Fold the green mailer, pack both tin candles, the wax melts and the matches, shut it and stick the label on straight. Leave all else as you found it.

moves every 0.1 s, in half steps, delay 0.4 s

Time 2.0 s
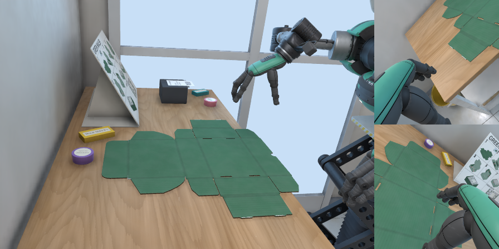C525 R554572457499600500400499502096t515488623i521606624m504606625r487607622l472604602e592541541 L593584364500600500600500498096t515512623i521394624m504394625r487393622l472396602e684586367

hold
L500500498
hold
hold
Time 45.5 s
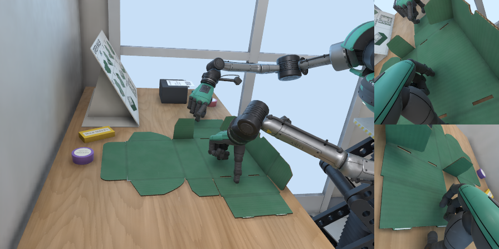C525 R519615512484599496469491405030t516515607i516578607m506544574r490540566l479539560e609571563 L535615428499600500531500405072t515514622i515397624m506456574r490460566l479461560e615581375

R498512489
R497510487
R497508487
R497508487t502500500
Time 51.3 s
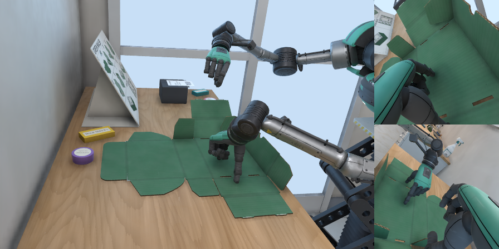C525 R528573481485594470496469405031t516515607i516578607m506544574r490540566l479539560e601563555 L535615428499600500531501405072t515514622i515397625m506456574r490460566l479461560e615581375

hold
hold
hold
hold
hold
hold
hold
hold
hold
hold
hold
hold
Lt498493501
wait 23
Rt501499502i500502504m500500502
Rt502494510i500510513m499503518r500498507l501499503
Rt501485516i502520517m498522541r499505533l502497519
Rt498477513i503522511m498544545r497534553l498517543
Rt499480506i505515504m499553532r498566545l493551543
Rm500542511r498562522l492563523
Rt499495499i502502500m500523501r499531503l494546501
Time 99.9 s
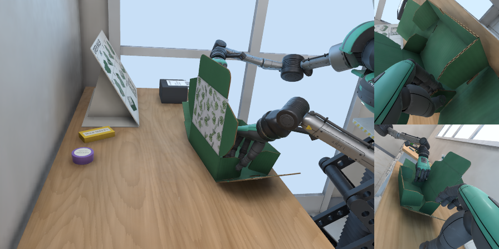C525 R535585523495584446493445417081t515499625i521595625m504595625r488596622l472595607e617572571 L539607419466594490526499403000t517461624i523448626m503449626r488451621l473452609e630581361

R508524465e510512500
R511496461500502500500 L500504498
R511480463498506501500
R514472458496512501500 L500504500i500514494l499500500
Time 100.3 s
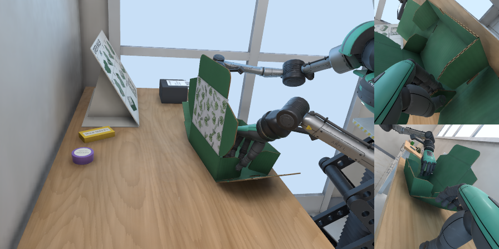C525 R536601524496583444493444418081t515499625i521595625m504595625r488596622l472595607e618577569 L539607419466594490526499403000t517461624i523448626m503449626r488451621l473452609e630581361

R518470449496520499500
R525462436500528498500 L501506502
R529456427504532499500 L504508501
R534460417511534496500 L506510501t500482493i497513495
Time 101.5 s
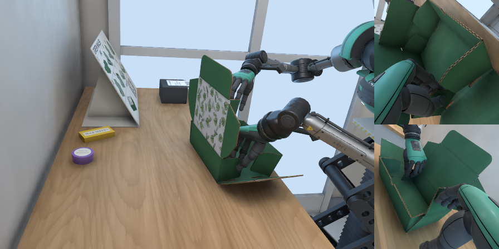C525 R549588487478590462455456423080t515499625i520592625m504595625r488596622l472595607e630576579 L540607419466593490526500404000t517461624i523448626m504450625r488451620l472452609e630581361

R511520472513530489500i502504499
R509528479508532494500i502503499
R505532489502530500500
R503536495494526507500
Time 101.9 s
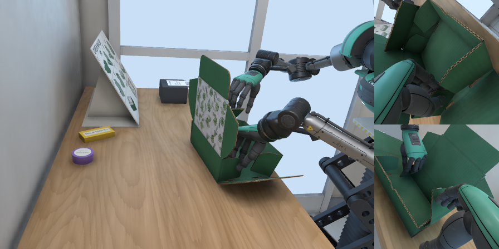C525 R551589481478593472443464427081t515499625i520595626m504595625r488596622l472595607e626575577 L540607419466593490526500404000t517461624i523448626m504450625r488451620l472452609e631580361

R501534496491518510500i501499500
R500526500494510507500i500497501
Ri500495501
Ri500494502 Lt500482493m500502499
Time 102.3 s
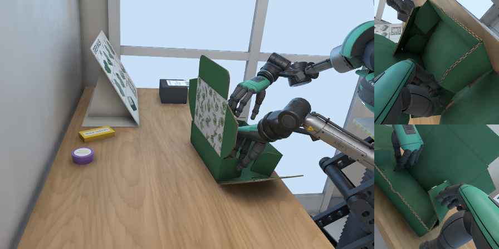C525 R553593478474594478428466440083t515499625i522599625m504595625r488596622l472595607e625579573 L540607419466593490526500404000t517461624i523448626m504450625r488451620l472452609e631580361

Ri499492502
R496512501503502495500t500502500i499492501m500497500r500497500l500497501
R494516492506506493500t500507500i499487501m500491500r500491500l500492502
R493518486506508493500t500511500i499486501m500488500r500488500l500488502
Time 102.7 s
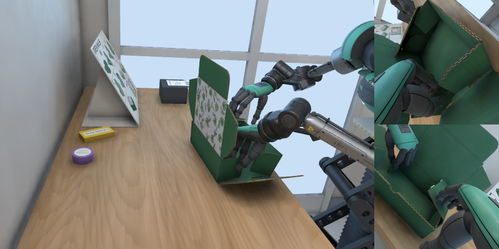C525 R553595477467591475427459446084t515499625i522601624m504595625r488596622l472595607e630583573 L540607419466593490526500404000t517461624i523448626m504450625r488451620l472452609e631580361

R493520488505504495500t500511500i500485501m500488500r500488500l500489500
R491520496503498497500t500510499i500486500m501488500r500488500
R492522500503492497500t500510500i500487500m501488500r500488500l500492499
R491524502503492495500t500510500i500487500m501488500r500490500l500496500
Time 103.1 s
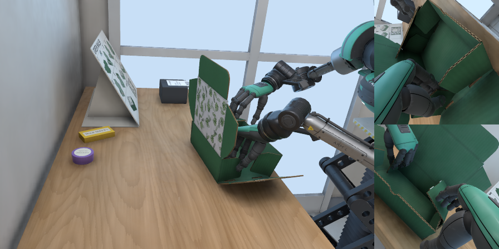C525 R553595476467591476425459447076t515503625i521596625m503591625r488590622l473587610e629584571 L540607419466593490526500404000t517461624i523448626m504450625r488451620l472452609e631580361

R493524503503490495500t500509500i500486500m501488500r500495500l500495500
R493526503501490494500t500502500i500487500m501488500r500497500 Lt500482493i497514494
R491528502501490494500t500498500i500487500m501488500
R492530500501488496500i500488500
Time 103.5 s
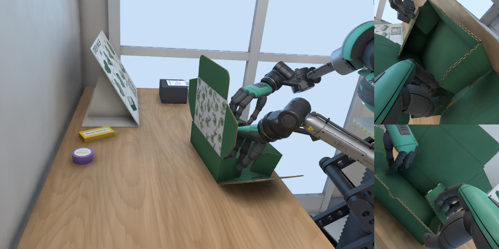C525 R552594474465590475428457446056t515516624i521589625m503584625r488574622l473576609e628585570 L540607419466593490526500404000t517461624i523448626m504450625r488451620l472452609e631580361

R492532500501486496500i500488500m501494500
R492532500501486496500t498501500i501488500m501494500
R492532500501484496500t498501500
R490532500500482498500
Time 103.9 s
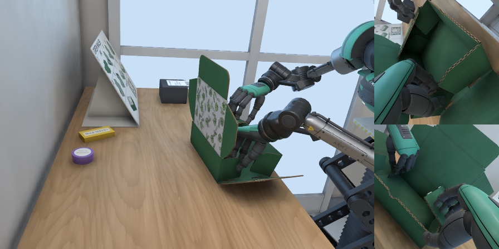C525 R551594474465589471432454442051t517515625i520584625m503579626r488570622l473573609e628583571 L540607419466593490526500404000t515461624i520448626m504450625r488451620l472452609e631580361

R489532502499480498500t497502499i501489499m501495500
R490532500499480498500t496502499
R488532499498476500500t496502500i501494500m501496501
R488534499498474500500
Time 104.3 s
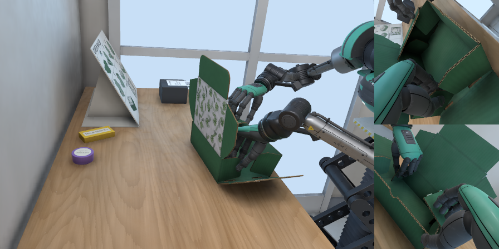C525 R550594474465587466439451438052t518512625i520581626m503576625r488570622l473573609e628581573 L540607419466593490526500404000t515461624i520448626m504450625r488451620l472452609e631581361

R488538497506470493500t494503500i501494499m501497501
R490544491517468488500t494502500i501493499
R491548488526472484500e453486473
R495554487531478481500t491503500i501495500
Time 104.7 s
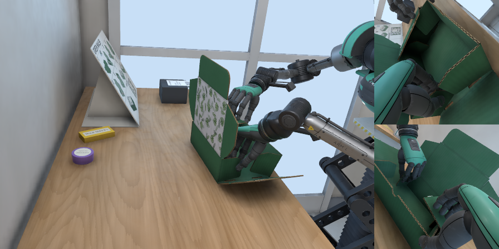C525 R549595474468584456451445432054t521507624i520579626m503573624r488570622l473573609e628577576 L540607419466593490526499404000t515461624i520448626m504450625r488451620l472452609e631581361

R499560485529484482500t494503500
R501566488522488485500t499502500
R505570489518492486500
R493504496500502500500 L493504496500500498500
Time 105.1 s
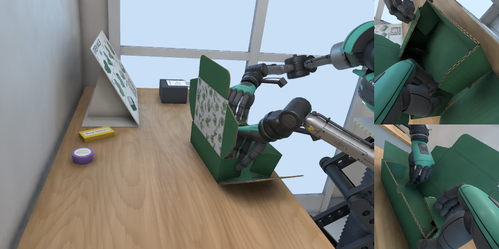C525 R547595474476586455461449423058t521502624i520578625m503571622r488570622l473573609e622572576 L540607419466593490526499404000t515461624i520448626m504450625r488451620l472452609e631581361

hold
Ri501496500
Ri500495500
Rt500508500i500499500
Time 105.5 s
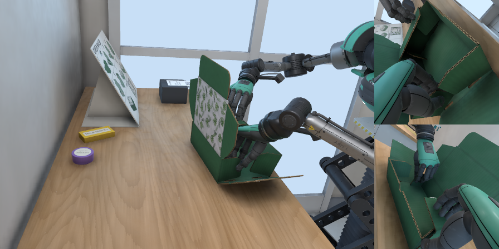C525 R547594474481590460465456417053t515505624i519577625m503569622r488570622l473573609e618570573 L540607419466593490526499404000t515461624i520448626m504450625r488451620l472452609e631581361

Rt501521499i500492499m501497500 L500506500500500500500
Rt502532496i500486497m501494499r500497500l500497500
Rt503533494i500483496m500492498
Rt504534492i500482495m500490497l500497500
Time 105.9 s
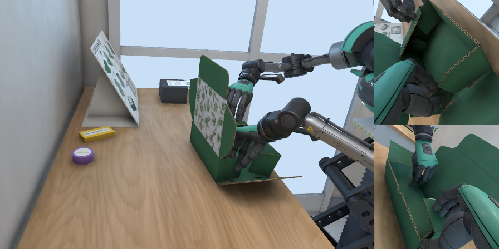C525 R546594472480589459464454419052t515505624i521574625m504570625r488570622l473573609e619571574 L540607418466593490527499404000t515461624i520448626m504449625r488451620l472452609e630580361

Ri500481496m500490498r500493500l500493500
Rt503522494i500485497r500492500l500491500 L501506502t501482493i500516494m500501500
Rt502510498i500493499m500498501r500493500
Rt501504500i500496500m500502502
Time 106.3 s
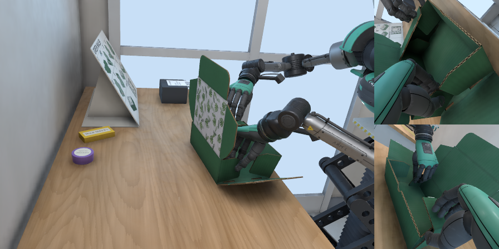C525 R546594473480589460464455418035t514518624i521570625m504566624r488568622l473570609e619570574 L539607418466593490527499404000t515461624i520447626m504450625r488451620l472452609e631580361

Rt501498500i500500501m500504502 Lt500482493i500515494m500504497
hold
Rt501498500 Lt499481493i499513495
Rt501497501i500503501 Lt498480492i497511495m500501499
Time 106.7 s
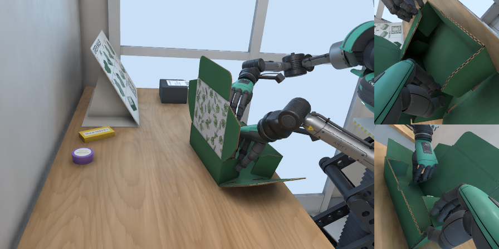C525 R546593473480589460464455418018t515526623i521562624m504557622r488560622l472562609e619570574 L539607418465593490527499404000t516462624i520447626m504451625r488451620l472452609e631580361

Rt500500501i500507501m500508501r500509500l500509500
R505512505503510495500t500498501i500511501m500511501l500512501 L504508501500500498500
R511512513506522491500t500491501i500517502m500514501r500514500l500515501 L504506499500498498500
R513510513506532493500t501484500i500521501m500515500r500516501l500517500 L507506497i498513495m501502500
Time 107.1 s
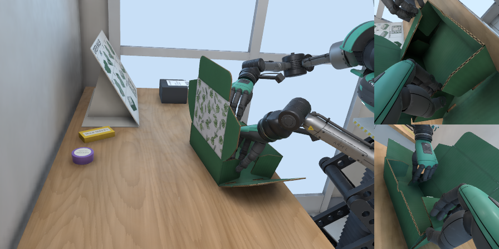C525 R546593473480589460464455418021t515524623i521560624m504560624r488559622l473561609e619570574 L539607418465593490527499404000t517463624i524449626m504453623r488451620l472452609e631580361

R512510509500536498500t501484500i501518500m500515500l500516499 L507506496500498500500
R509508504497538503500i501514500r500512500 L506506493500496500500
R510508502497538505500t500496500i501508499r500508499 L506506493500494498500
R509506498497538505500i500505500r500505499 L505506495500496498500
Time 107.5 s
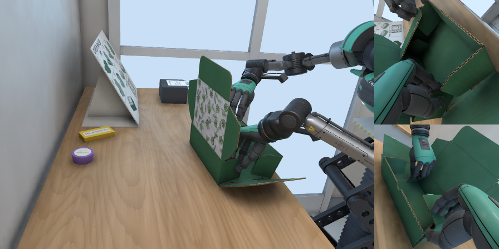C525 R547594474479590463457457420033t514522624i520569625m504571625r488569622l472573610e620569576 L539607418466593489528499404000t516462624i522448626m504452624r488451620l472452609e631580361

R507508496496536507500 L504506493500496500500t500482493m500504497
R508506492496536509500i500499500 L504506493500496500500
R508506492496536509500 L506506493500496498500
R504506493497526505500i500496500 L503506495500496498500
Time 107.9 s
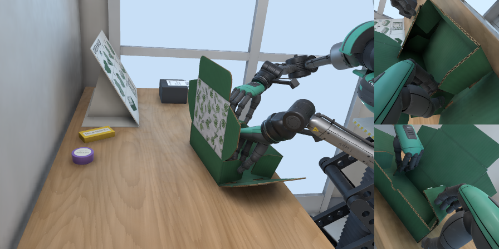C525 R550595475468589468438455436066t515507624i521590625m504586625r488586622l472589609e625572577 L541607416466593488531500405000t515462624i521448626m504450625r488451620l472452609e633580359

R500504498i500496500
Ri500495501
Ri500495501
Rt500502500m500498500r500498500l500498500 Lt502480492i499513494m500506497r500502499
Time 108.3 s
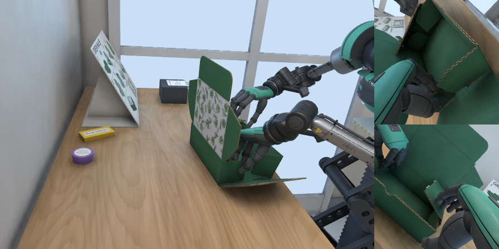C525 R551595474457586473428449453067t515507624i521591625m504586625r488587622l472589609e629583572 L541607415466593488533500406000t514462624i521449626m504450625r488450621l472452609e634580359

R499506498498500508500t500508500i500491500m500493500r500493500l500492500 Lt503472487i498517492m501509496r500503498l501501499
R497510495496498518500t500513500i500488500m500488500r500488500l500488500 L501508496t503471487i498517492
R497510495495498519500t500512500i500488500m500488500r500488500l500489500 L500510498t503470486
R497508495498498516500t500509500i500488500m500494500r500495500l500496500 Lt503470486i497515493
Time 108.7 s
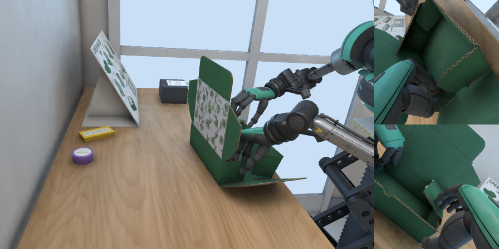C525 R551595474455586474426448457066t515507624i521589625m504586625r488587622l472589609e630586571 L541607415466593488534500406000t514462624i521449626m504449625r488450621l472451609e634580358

R495508495499498514500t500502500i500502500m500500499r500496500l500496500 Li497516493r501503499
R493510496501496515500t500497500i500500499m500499499r500499500l500499500 L501510496i499517492
R491510496501492515500t500505499i500496499m500497499 Li501520491m500509495
R489506495499488514500
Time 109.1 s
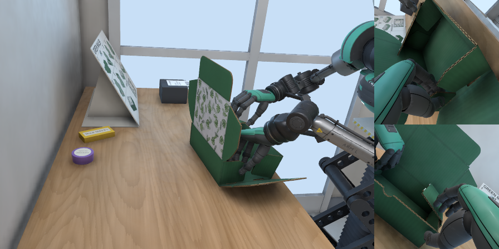C525 R550596473446579472433439458045t515519624i521582626m504578626r488574622l472576609e633588570 L541607415466593488534500406000t515462624i522450625m505450625r487450620l473451609e634579358

R488506497502484511500 Lt505471486i499518491
R488506497505484505500
R488506497505484503500t501504499i500497500m500497500r500499500l500499500 Li498516492
R488506497503486503500r500497500l500498500
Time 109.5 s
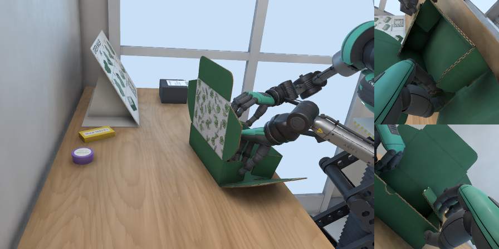C525 R549596473440574470440433456045t515519624i521582625m504576625r488573622l472574609e636590570 L542607415466593488534500406000t514461624i520449626m505450625r488450621l472451609e635579358

R492506498503490503500t500503500
hold
R496504499t500503500i500498500m500497500l500499500
hold
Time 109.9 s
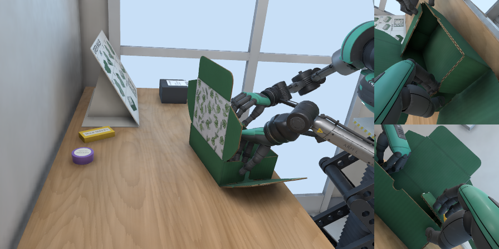C525 R547597472439571465449431449036t515524623i521577625m504574625r488573622l472574609e635587572 L541607415466593488534500406000t515462624i522450625m506450625r488450621l473451609e635579358

hold
L500510500
hold
R495506497509502498500e484488500
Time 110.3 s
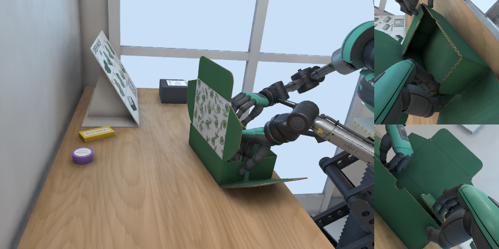C525 R547597472439571463452431446033t515526624i521575625m504572625r488570622l472572609e634585574 L542607415466593488534500406000t515461624i521449626m506450625r488450621l473451609e635579358

R494506492517504498500
R494506490523504497500 Lt505471486i498518492m499510494r500504498
R494506490525504498500
R494508490523506497500
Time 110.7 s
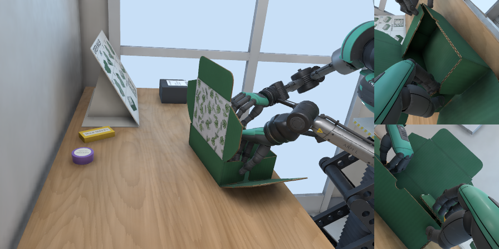C525 R547597472440571463452431446032t515526624i521575625m504572625r488570622l472572609e634585574 L542607415466593488534500406000t515461624i521449626m506450625r488450620l473451609e634580358

R496510491523510499500 Li497517492m502508496
R498510491522512501500
R500510492522512501500t500501500
R499512494522508501500 Li496515493
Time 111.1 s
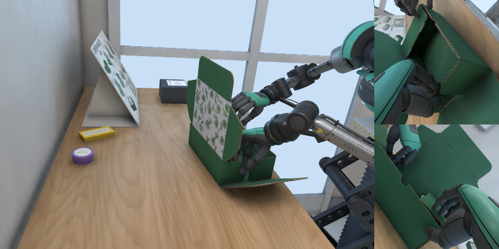C525 R546597471439575474450439439031t515527623i521574625m503571624r488570622l472572609e628582573 L542607415466593488534500406000t515461624i522449626m503450625r487451620l473452609e634579358

R499516496522504503500
R499518498520502503500
R498520500519502505500 Lt505472487i500519491m501509495r501504498l499500500
R498520500517502506500
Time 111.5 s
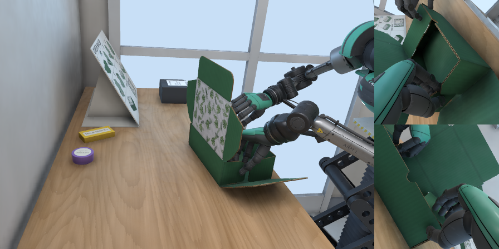C525 R546598470437577492445449434030t515527623i521574625m503571624r488570622l472572609e624583568 L541607415466593488534500406000t516462624i524450626m504450625r487451620l473452608e634579358

Rm501498500
R498510501504502499500r500499500 Lm500510494l500501500
R495506503
hold
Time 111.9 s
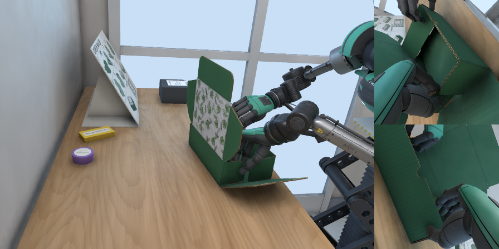C525 R546601470434575503446456428030t515528623i521574625m503572625r488570622l472572609e621584565 L542607415466593488534500406000t515461624i519449626m505450625r487451620l472452609e634580358

Rr500499500 Li499518492m497512493l501501500
R500504502501504496500t500497500i500501500m500501500r500502500l500502500
R501502502502504492500t500490501i500504501m500505501r500506500l500507500
R501502504502496490500t500486501i500506500m500507500r500509500l501509500 Lt505471486i498516492
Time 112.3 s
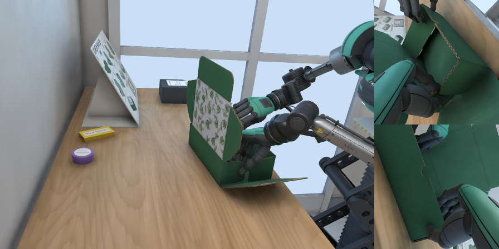C525 R546601470433574506446457427030t515528623i521574625m504572625r488570622l472572609e621584564 L542607415466593488534500406000t515462624i520449625m508450625r487451620l472452609e634580358

R501502506503488488500i500505500m500506500r500508500l501508500
R498502508501484488500m500505500l500505500 Li498516493m497513492
R498502510501482488500
R496504509500480490500e496462528
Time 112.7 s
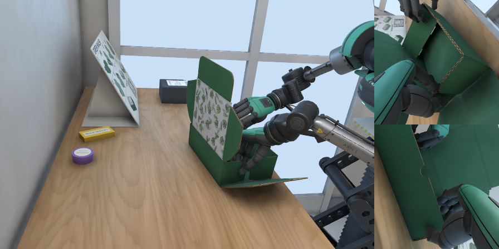C525 R547601470435576507444459428039t515522624i521577625m504576625r488574622l472576609e621584564 L541607415466593488534500406000t516462624i522450626m508450625r487451620l473452609e634579358

R496504507500480490500 Lt506472487i500519491m500509495l502501499
R494504507500480490500m500498500
R495504505501480488500
R493502503501480488500m501497500 Li499518492m501508496l500501500
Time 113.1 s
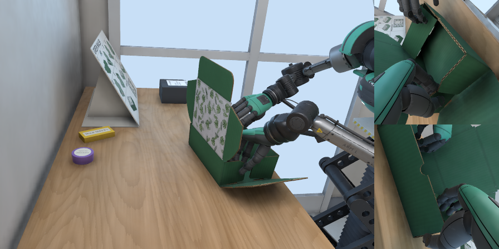C525 R547602471440580501451464421053t515514624i521581625m504583625r488580622l472583610e620579568 L542607415466593488534500406000t515461624i519449626m504450625r487451620l472452609e634580358

R493502504501480488500m501496500
R493502504501480488500
R493502503501480488500 Li498517492
R491500502503480488500m500496500
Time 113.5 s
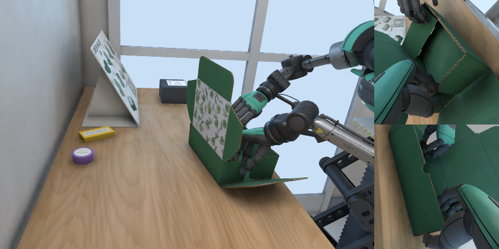C525 R547602472446584493461467414053t515513624i521581625m504583625r488581622l472583610e619572572 L542607415466593488534500406000t515461624i520449626m504450625r487451620l473452609e634579358

R491500502503480488500
R491500502503480488500
R494502501503480488500
R494502501503480488500
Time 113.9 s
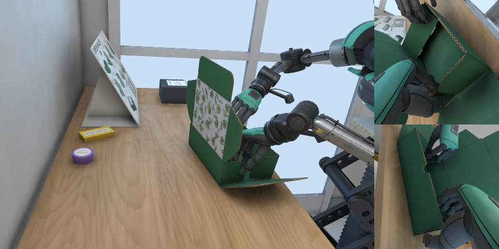C525 R546602472454588486471470409053t515513624i521581625m504581625r488581622l472583610e616565574 L542607415466593488534500406000t515461624i522449626m504450625r487451620l472452609e634579358

R492500500503480488500
R492500500503480486500
R492500500505480487500
R492500500505480487500
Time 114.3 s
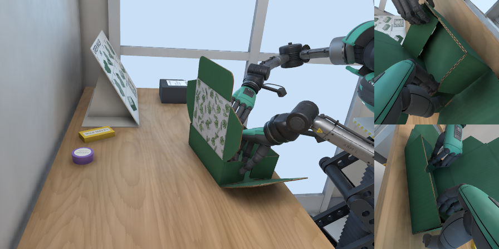C525 R545602473463591482482474405052t515513624i521581625m504580625r488581622l472583610e613560574 L541607415466593488534500406000t515461624i522449626m504450625r487451620l473452609e634579358

R490500498505480487500
R490500498505480487500
R490500498505482489500m500500501
R492500498505482489500
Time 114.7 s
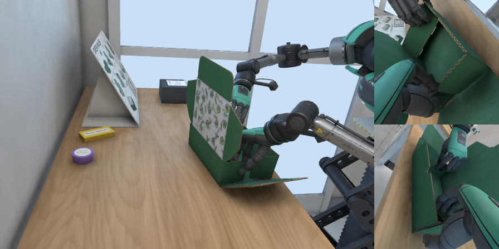C525 R544602473473594480494478403052t515513624i521581625m504580625r488581622l472583610e610559570 L541607415466593488534500406000t515461624i522449626m504450625r487451620l473452609e634579358

R492498498507482487500
R490498498507480487500m499499500e472486463
R490498498509480490500 Lm501509495r501505498l500501500
R490498498511482490500
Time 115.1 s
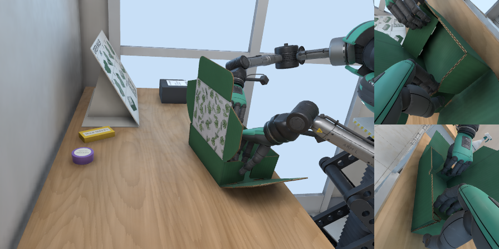C525 R543602473484597480506481402052t515513624i521581625m504580626r488581622l472583610e606560565 L541607415466593488534500406000t515461624i522449626m504450625r487451620l473452609e634579358

R490498498511484490500m500499499
R494500499506488493500
hold
R498500500
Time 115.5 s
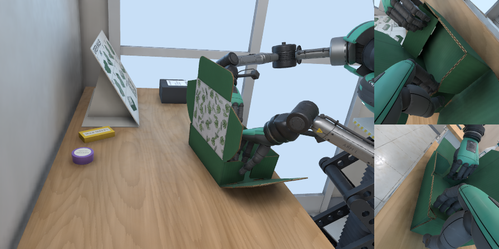C525 R541602472495599484518485403052t515513624i521581625m504580626r488581622l472583610e600558558 L541607415466593488534500406000t515461624i522449626m503450625r487451620l472452609e634580358

hold
R499500498502500499500t500503500i500497500m501500500r500497500l500498500
R496502493509492498500t500505500i500495500r500495500l500496500
R494502488513486497500r500495500
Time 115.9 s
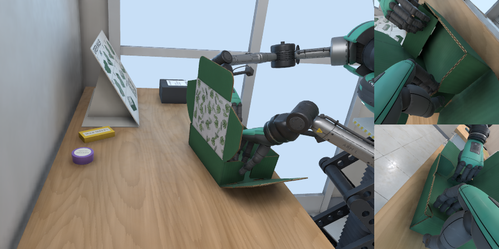C525 R541602472499599487524487404052t515513624i521581625m504581625r488581622l472583610e597557552 L541607415466593488534500406000t515461624i522449626m503450625r487452620l472453609e634580358

R494504492511488496500t500504500i500501500r500495500l500496500
R496508499504496499500t500504500r500495500l500496500
R497514503t500504500r500499500l500496500
R499516504t500504500l500496500
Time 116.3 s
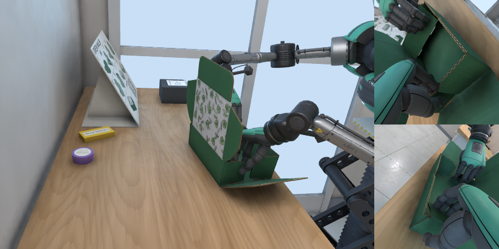C525 R540602472501600490527490404048t515516624i521578625m504581625r488577622l472580610e596556550 L541607415466593488534500406000t515461624i522449626m503450625r487452620l472453609e634580358

R497518503t500504500r500501500l500496500
R497518503t500504500l500496500
R497516503t500504500l500495500
R499514504t499504500l500495500
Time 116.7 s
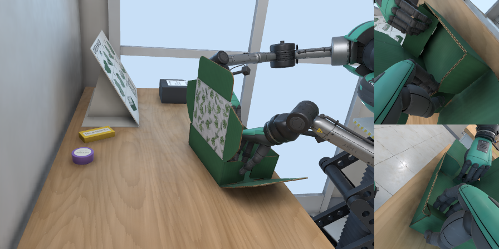C525 R540603471502600493530493405044t515521624i521579625m505581625r488574622l472575609e595556546 L541607415466593488534500406000t515461624i522449626m503450625r487452620l472452609e634580358

R499512506t499504500l500494500
R497512505t500504500l501500500
R496512507t500504500
R496512507t500504500 Lt505472488r502506497l499501499
